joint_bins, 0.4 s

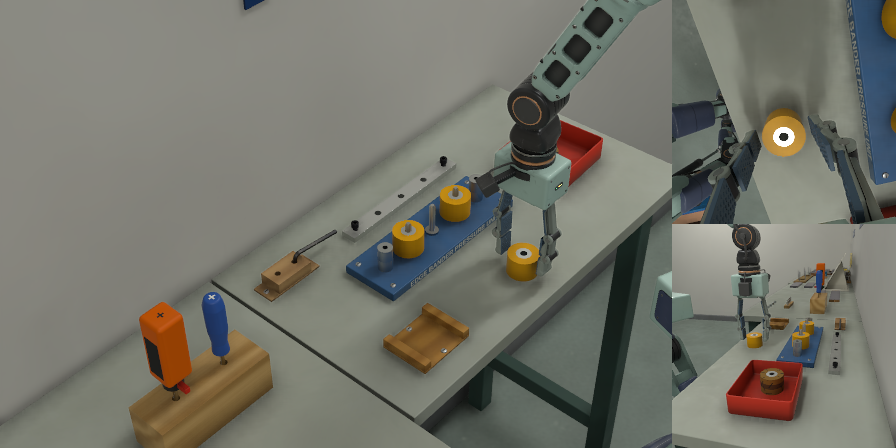R joints -44 24 -10 129 9 27 98, 329 212 41, 0 0 -100, 94 34 0, 64. Torso joints 384. Base. Camera -704 1002 1199, 69 -32 -65, -45 -89 -4

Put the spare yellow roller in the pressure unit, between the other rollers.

128 128 128 128 128 128 128 44 128 128 128 128
